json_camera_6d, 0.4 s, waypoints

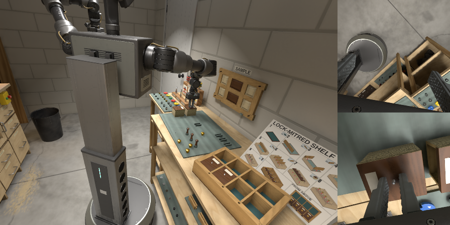R 196 -58 1364, -8 88 46, -94 8 -32, 17. L -553 -525 1205, -8 88 46, 59 -33 74, 110. Base. Camera 1519, 8 -88 -47
{"right": {"position": [0.196, -0.058, 1.364], "rotation": [0.319, 0.465, -0.826, -0.944, 0.080, -0.319], "gripper": 0.017}, "left": {"position": [-0.553, -0.525, 1.205], "rotation": [-0.804, -0.336, 0.490, 0.588, -0.332, 0.737], "gripper": 0.110}, "base": [0.000, 0.000, 0.000]}

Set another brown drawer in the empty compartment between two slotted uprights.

{"right": {"position": [0.196, -0.058, 1.364], "rotation": [0.319, 0.466, -0.825, -0.944, 0.082, -0.319], "gripper": 0.000}, "left": {"position": [-0.554, -0.525, 1.204], "rotation": [-0.804, -0.336, 0.491, 0.588, -0.332, 0.737], "gripper": 0.110}, "base": [0.000, 0.000, 0.000]}
